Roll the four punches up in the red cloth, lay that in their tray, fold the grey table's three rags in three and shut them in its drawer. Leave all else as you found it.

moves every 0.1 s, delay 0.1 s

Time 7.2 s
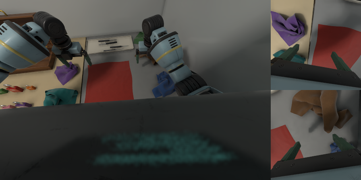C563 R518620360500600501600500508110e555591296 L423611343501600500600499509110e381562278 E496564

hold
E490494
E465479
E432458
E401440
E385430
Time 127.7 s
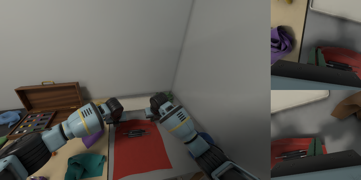C534 R528635359496597525599500517002e571608285 L473639350495596526599500517006e417584284 E493534

R502497485507500502500 L502497489507500502500
R503497485507500501500 L502497489507500502500
R503499484507500501500 L501498489507500501500e490501496
R502500484507500501500 L502500488507500501500
R503501485507500501500 L502501489508500501500
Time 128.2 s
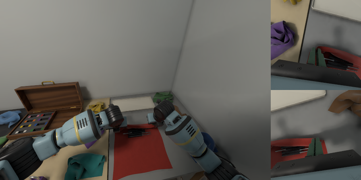C534 R529633351493592539599500517002e578615276 L474637344493592539599500517006e411586282 E493534

R502502485507500501500 L502502489508500501500
R503504485508500501500 L501503489508500502500
R502505485509500502500 L501504489508500502500
R502507486508500502500 L502505490508500501500
R502509487508500501500 L502506491508500501500
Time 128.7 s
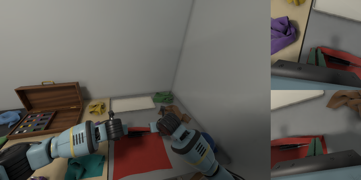C534 R530634343491585552599500517002e585620265 L474638338491585552599501517006e408589278 E493534

R502510489509500501500 L502507492509500502500
R502511491510500502500 L501508493510500502500
R501512493509500502500 L501508496509500502500
R501511495508500501500 L500508497508500501500e500504497
R501508497506500501500 L500506498506500501500e500502498
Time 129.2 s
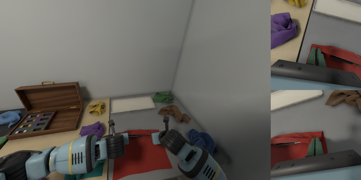C534 R531639337489575565599500517002e591624253 L475641335488575565599501517006e407594275 E493534

R500504498 L500503499
R500502499501500500500
L500501500500500500500
hold
hold
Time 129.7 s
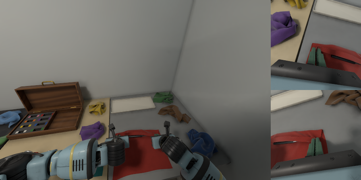C534 R531642337488571570599500517002e593625249 L475643334488571569599501517006e408594275 E493534

hold
R501500500 L500500499
R501500499 L500499498
R502500497 L499499496
R503499495 L499499494
R503499494 L499499492
R503499495 L499499492500500499500
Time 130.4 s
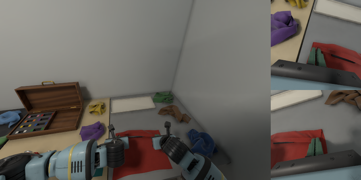C534 R532641335488571569599500517002e594624248 L475643332488571569599500517006e407595274 E493534

R503499497 L499499495
R502499498 L499500498
L499500499
R501500500500501500500
hold
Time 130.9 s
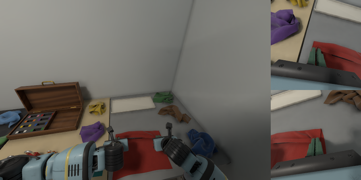C534 R533641334488571569599500517002e595624246 L475642330489571569599499516006e406595273 E493534

hold
R501500500500500500534 L498500500500500501530
R502500500 L497500500
R503500500 L497500500
R504500500500500499500 L495501500
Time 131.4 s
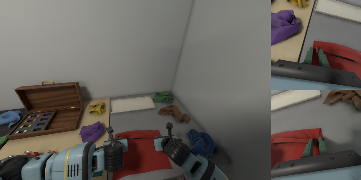C534 R533641334488571570599500516026e595624246 L474642330488571570599500516028e405595273 E493534

R505500500 L494501500501500500500
R505500500 L495500500
R504501500 L497500499
L498500500
R501500501 L499500500
